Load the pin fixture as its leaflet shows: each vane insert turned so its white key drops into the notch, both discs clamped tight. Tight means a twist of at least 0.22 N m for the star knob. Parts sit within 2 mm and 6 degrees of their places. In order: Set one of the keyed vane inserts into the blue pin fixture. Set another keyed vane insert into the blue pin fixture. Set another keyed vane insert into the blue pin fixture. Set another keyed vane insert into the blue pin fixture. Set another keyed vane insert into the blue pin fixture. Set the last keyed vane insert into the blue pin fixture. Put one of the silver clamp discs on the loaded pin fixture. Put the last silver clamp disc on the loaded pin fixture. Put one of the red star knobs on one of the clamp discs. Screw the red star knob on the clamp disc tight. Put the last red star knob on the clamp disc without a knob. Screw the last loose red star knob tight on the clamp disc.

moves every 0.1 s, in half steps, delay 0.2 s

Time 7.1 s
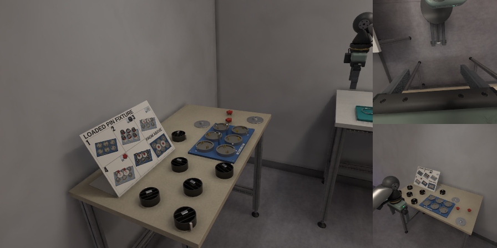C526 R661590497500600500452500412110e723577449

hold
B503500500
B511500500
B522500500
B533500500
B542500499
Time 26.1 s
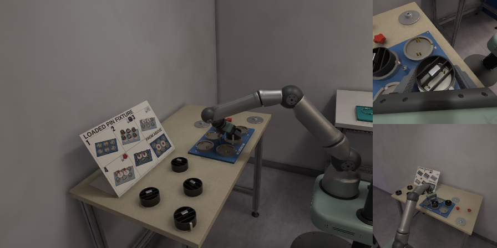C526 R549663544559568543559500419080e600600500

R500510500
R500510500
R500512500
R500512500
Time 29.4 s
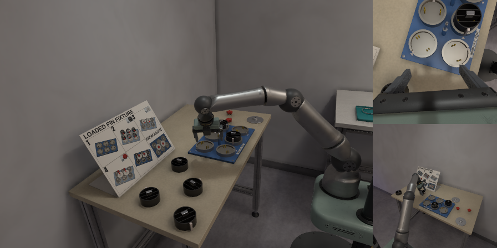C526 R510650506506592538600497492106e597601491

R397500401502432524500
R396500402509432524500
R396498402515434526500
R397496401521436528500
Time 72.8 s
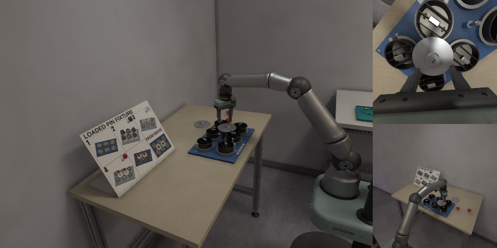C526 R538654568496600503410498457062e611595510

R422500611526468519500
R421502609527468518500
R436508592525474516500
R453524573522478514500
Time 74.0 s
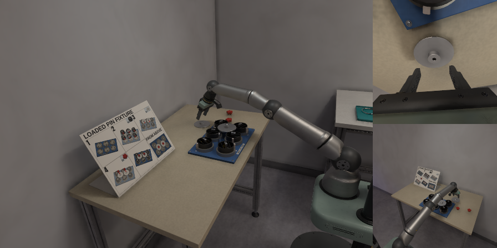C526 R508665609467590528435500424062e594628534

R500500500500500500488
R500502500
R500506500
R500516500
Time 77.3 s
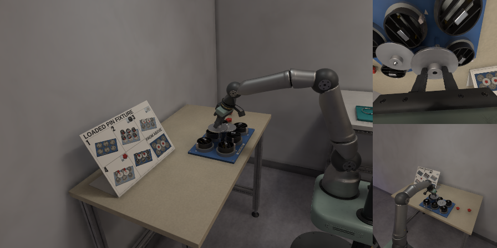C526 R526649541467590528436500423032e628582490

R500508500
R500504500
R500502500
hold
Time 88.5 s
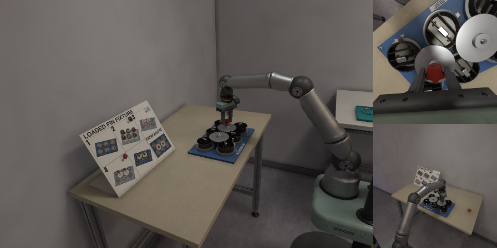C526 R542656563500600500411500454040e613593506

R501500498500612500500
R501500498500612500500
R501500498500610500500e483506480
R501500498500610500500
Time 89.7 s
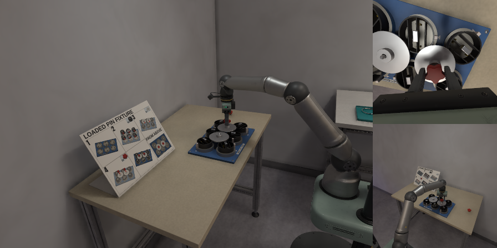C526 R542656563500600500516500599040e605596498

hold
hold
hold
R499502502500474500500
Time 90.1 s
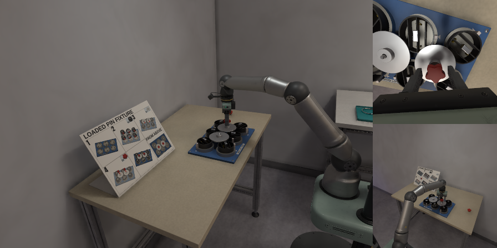C526 R542656562500600500517500599055e605596498

R499500502500428500500
R500500500500396500500
R500498500500388500500
R500498500500388500500
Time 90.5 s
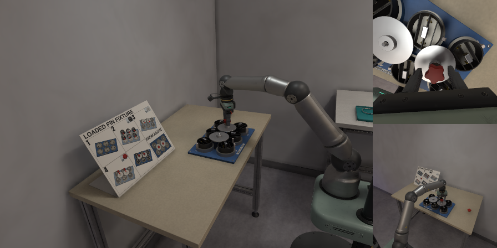C526 R542656563500600500480500598055e606595499

R500500500500388500500
R500500500500388500500
R500500500500388500500
R500498500500388500500
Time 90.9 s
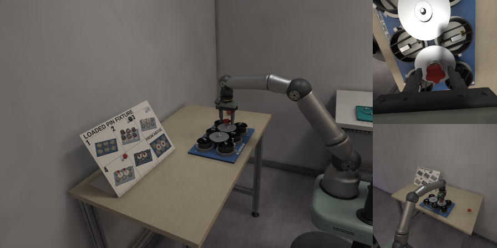C526 R542656563500600500412500548055e609594502

R500500500500388500500
R500500500500388500500
R500500500500388500500
R500498500500388500500
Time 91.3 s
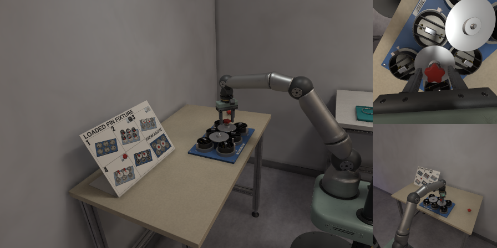C526 R542656563500600500407500464055e612593506

R500498500500388500500
R500498500500388500500
R500500500500388500500
R500500500500388500500
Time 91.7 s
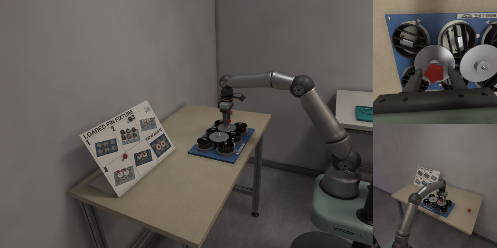C526 R542656562500600500468500405055e615593509

R500500500501388498500
R500500500500388500500
R500500500500388500500
R500498503500388500500
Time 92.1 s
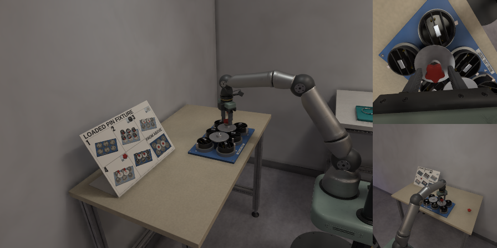C526 R542656562500600500552500414055e617593512

R500498500500388500500
R500500500500388500500
R500500500500388500500
R499500502500388500500
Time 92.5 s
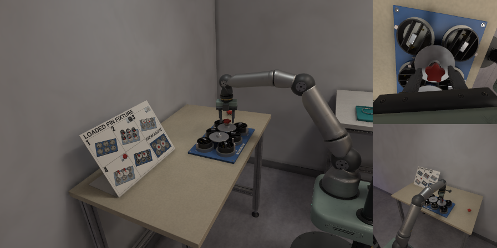C526 R542655563500600500599500484055e619593516

R500500500500388500500
R500500500500414500500
R500500500500460500500
R500500500500492500460
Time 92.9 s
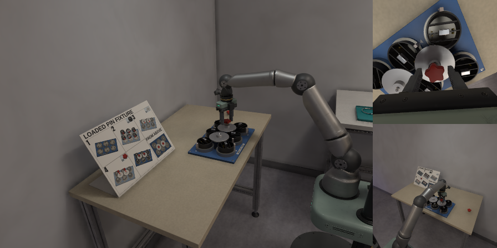C526 R542655563500600500577500563055e621594519

R500500500499500502460
R500500500499500502460
R500500500500502500490
R500500500500528500490
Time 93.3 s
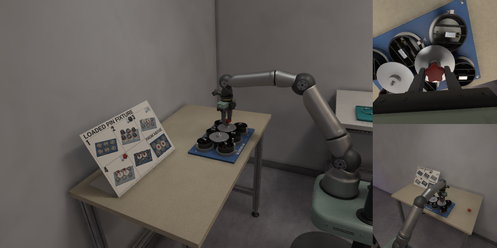C526 R542655563500600500571500571040e621594520

R500500500500572500490
R500500500500602500500
R500500500500612500500
R500500500500612500500
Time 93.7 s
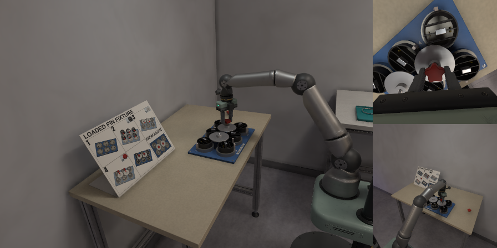C526 R542655563500600500592500540040e621594519

R500500500500612500500
R498500499500612500500
R498500499500612500500
R498500499500612500500e487498478
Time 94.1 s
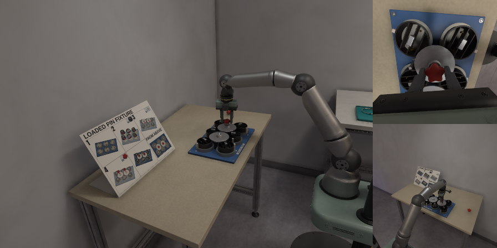C526 R542656563500600500590500456040e619593516

R498500499500612500500
R498500499500612500500
R498500499500612500500
R498500499500612500500
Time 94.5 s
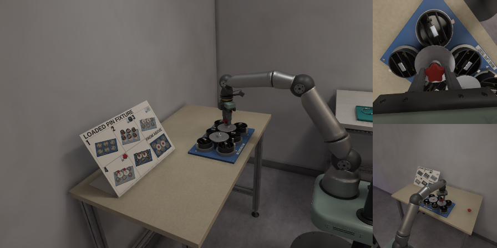C526 R542656563500600500524500403040e616593511

R497500500500612500500
R499500502500612500500
R499500502500612500500
R499500502500612500500
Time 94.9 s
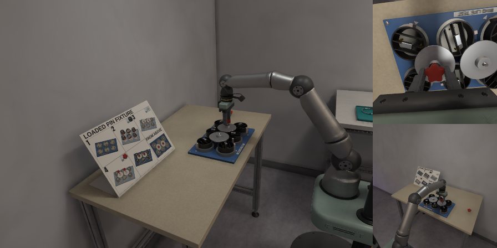C526 R542656563500600500441500419040e614593508

R499500502500612500500
R499500502500612500500
R499500502500612500500
R499500502500612500500
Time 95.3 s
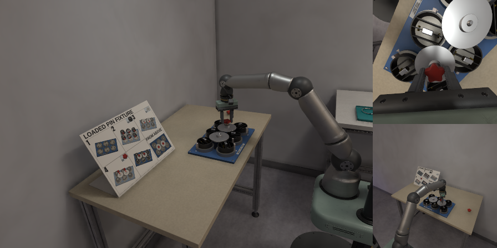C526 R542656563500600500400500492040e611593505

R500500500500612500500
R500500500500612500500
R500500500500614500500
R500500500500612500500
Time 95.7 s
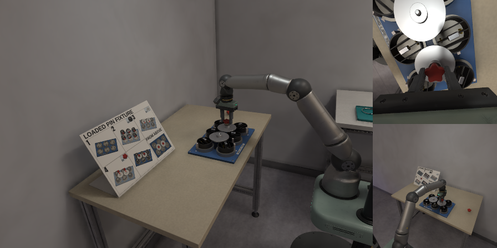C526 R542656563500600500430500571040e609594502

R500500500500612500500
R500500500500586500500
R500500500500540500500
hold
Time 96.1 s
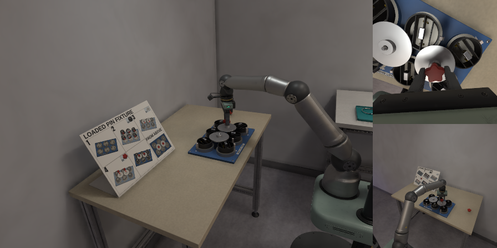C526 R542656563500600500507500600040e606595499

hold
R500500500500500500515
hold
hold
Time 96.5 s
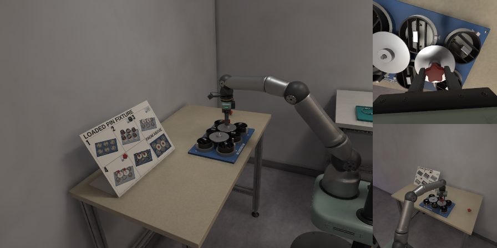C526 R542656563500600500516500599040e605596498

hold
R500500500500492500500
R500500500500452500500
R500500500500408500500
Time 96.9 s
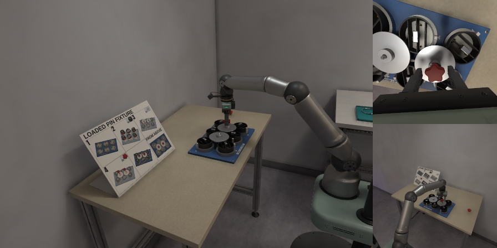C526 R542656563500600500516500599055e605596498

R502498501500390500500
R500498500500388500500
R500500500500388500500
R500500500500388500500
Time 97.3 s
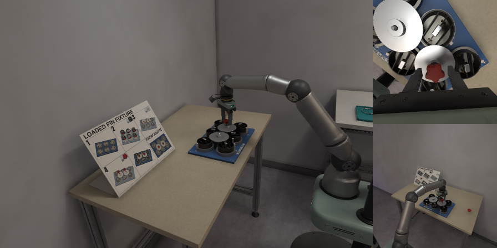C526 R542656563500600500449500586055e607595501

R500500500500388500500
R500500500500388500500
R500500500500388500500
R500500500500388500500
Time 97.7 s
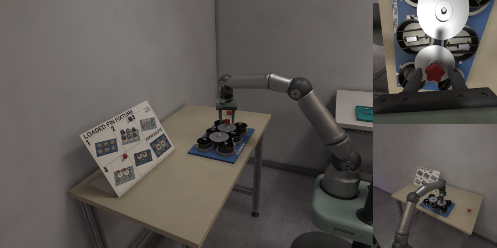C526 R541656563500600500401500517055e610593504

R500500500500388500500
R500500500500388500500
R500500500500388500500
R500500500500388500500
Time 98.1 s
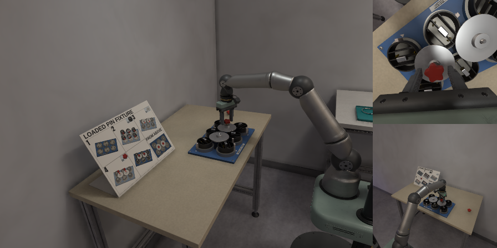C526 R542656563500600500424500436055e613593507

R500500500500390500500
R500500500501388498500
R500500500501388498500e505500506
R500500500500388500500
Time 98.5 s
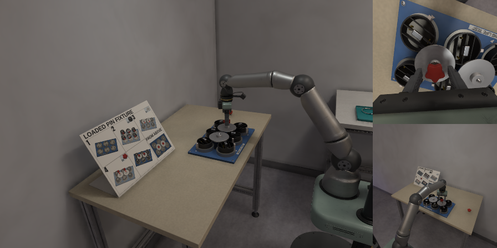C526 R542656563500600500500500400055e616593511

R500500500500388500500
R502500501500388500500
R500500500500388500500
R500500500500388500500
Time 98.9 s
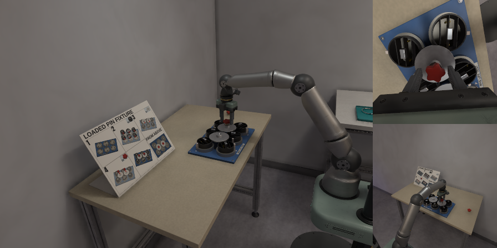C526 R542656563500600500576500435055e617593513

R500500500500388500500
R500500500500388500500
R500502500500388500500
R500502500500396500500
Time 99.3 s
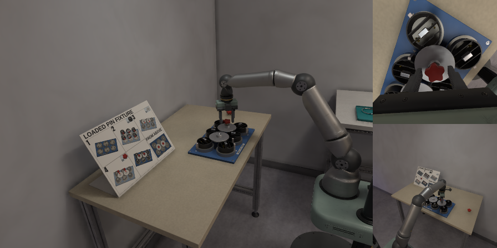C526 R542656563500600500599500517055e619593517

R500500500500438500500
R500500500500480500460
R500500500500496500460
R500500500500500500460
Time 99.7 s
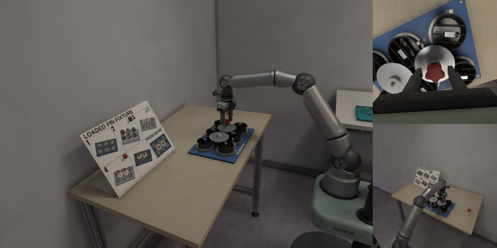C526 R542656563500600500571500570054e621594520

hold
R500500500500510500500
R500500500500550500500
R500500500500590500500
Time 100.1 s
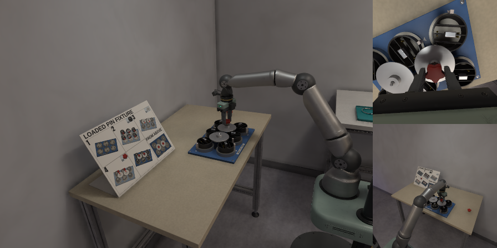C526 R542656563500600500572500570040e621594520

R500500500500608500500
R500500500500612500500
R500500500500612500500
R500500500500612500500
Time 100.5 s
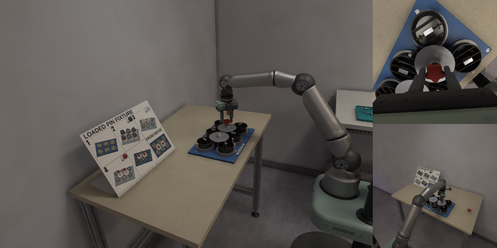C526 R542656563500600500600500509040e620593517

R500500500500612500500
R500500500500612500500
R500500500500614500500
R500500500500612500500
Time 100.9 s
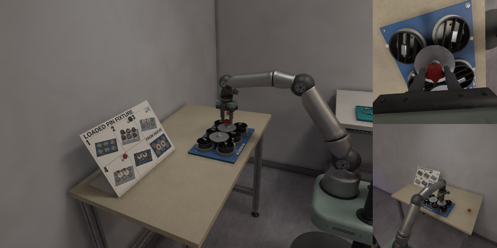C526 R542656563500600500571500430040e618593514

R500500500500612500500
R500500500500612500500
R500500500500612500500
R500500500500612500500
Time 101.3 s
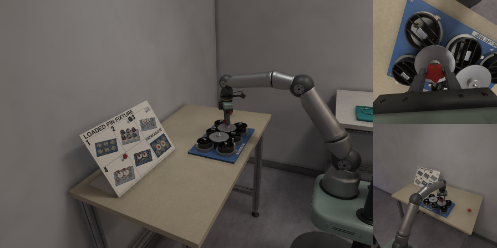C526 R542656563500600500492500400040e615593511

R500500500500612500500
R500500500500614500500
R500500500500612500500
R500500500500612500500
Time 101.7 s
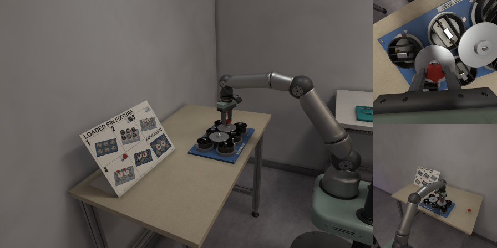C526 R542656563500600500418500442040e613593508

R500500500500612500500
R500500500500612500500
R500500500500612500500
R500500500500612500500e483506480
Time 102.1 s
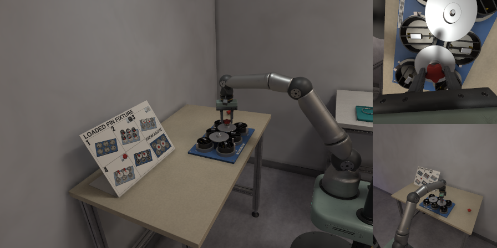C526 R542656563500600500403500525040e611593504

R500500500500612500500
R500500500500612500500
R500500500500612500500
R500500500500604500500
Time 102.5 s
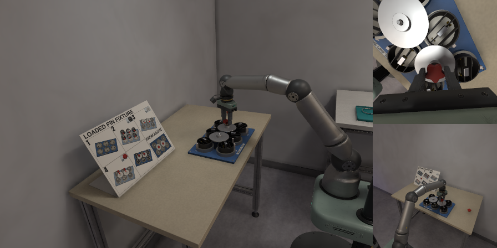C526 R542656563500600500457500590040e607594500

R500500500500564500500
R500500500500522500500
hold
hold
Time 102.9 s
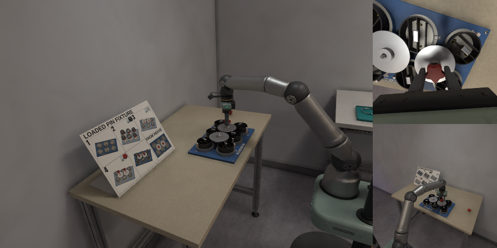C526 R542656563500600500516500599040e605596498

R500500500500500500515
hold
hold
hold
R500500500500492500500
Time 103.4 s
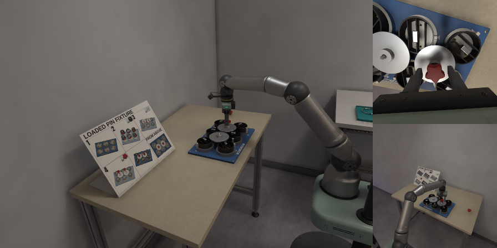C526 R542656563500600500517500599055e605596498

R500500500500450500500
R500500500500408500500
R500500500500392500500
R500500500500388500500
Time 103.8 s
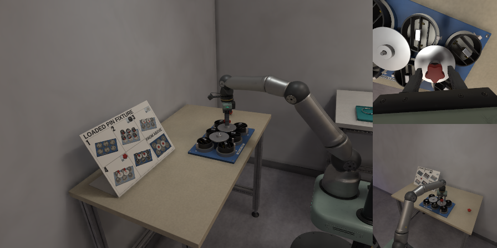C526 R542656563500600500500500600055e605595498

R500500500500388500500
R500500500500388500500
R500500500500388500500
R500500500500388500500
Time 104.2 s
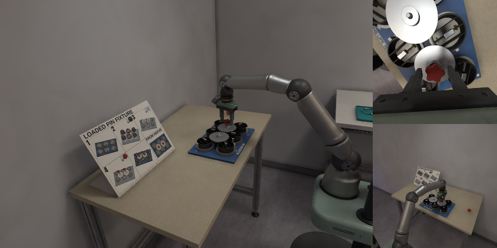C526 R542656563500600500425500566055e609594502

R500500500500388500500
R500500500501388498500
R500500500500388500500
R500500500500388500500
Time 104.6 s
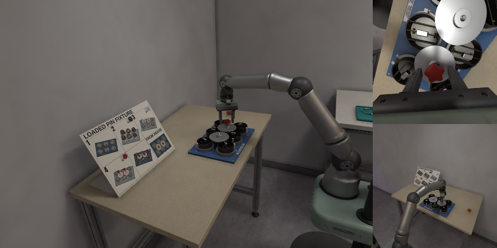C526 R542656563500600500401500485055e612593505

R502500501500388500500
R500500500500388500500
R500500500500388500500
R500498500500388500500
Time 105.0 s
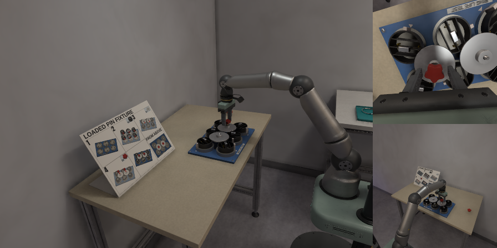C526 R542656563500600500448500415055e614593509

R500500500500388500500
R500500500500388500500
R500500500500388500500
R500500500500388500500
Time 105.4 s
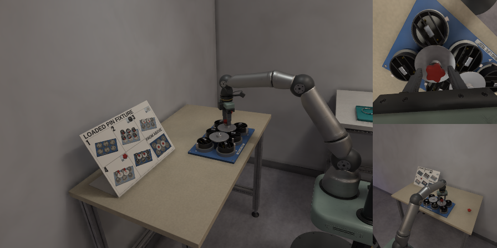C526 R542656563500600500532500405055e616593512

R500500500502388501500
R500500500502388501500
R500500500500388500500
R500502500500390500500
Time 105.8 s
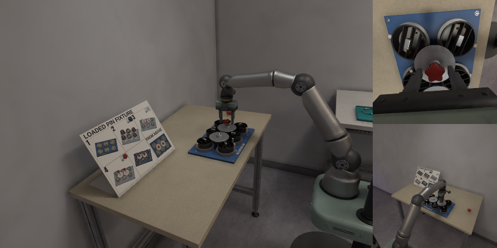C526 R542656563500600500593500463055e619593515

R500500500500388500500
R500500500500396500500
R499500502500436500500
R500500500500478500460
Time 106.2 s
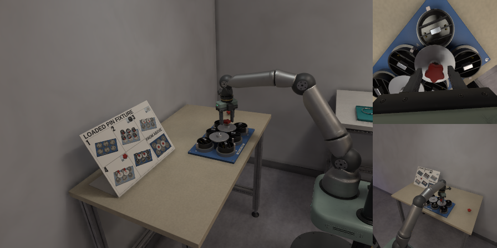C526 R542656563500600500588500547055e621593519

R500500500500498500460
R500500500500502500460
R500500500500500500490
R500500500500508500490
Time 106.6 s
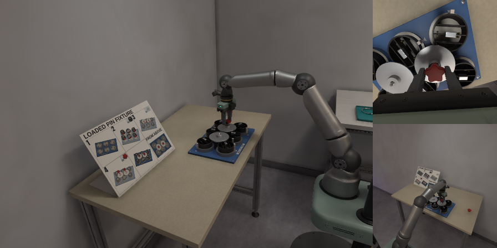C526 R542656563500600500571500570040e621594520

R500500500500550500490
R500500500500592500500
R500500500500608500500
R500500500500612500500
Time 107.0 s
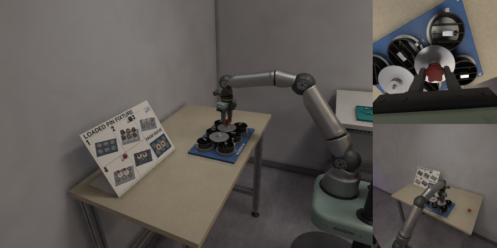C526 R542656563500600500582500557040e621594520

R500500500500612500500
R498500499500612500500
R498500499500612500500
R498500499500612500500e487498478
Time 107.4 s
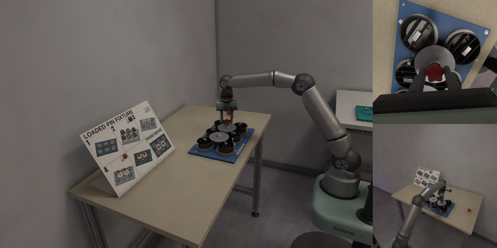C526 R542656563500600500597500476040e619593516

R498500499500612500500
R498500499500612500500
R498500499500612500500
R498500499500612500500
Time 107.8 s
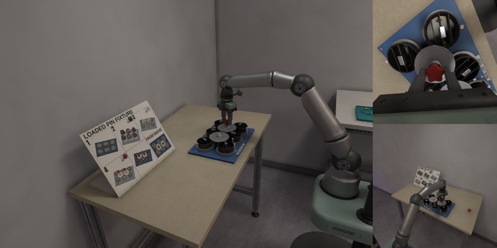C526 R542656563500600500544500410040e616593512

R500500500500612500500
R499500502500612500500
R499500502500612500500
R499500502500612500500
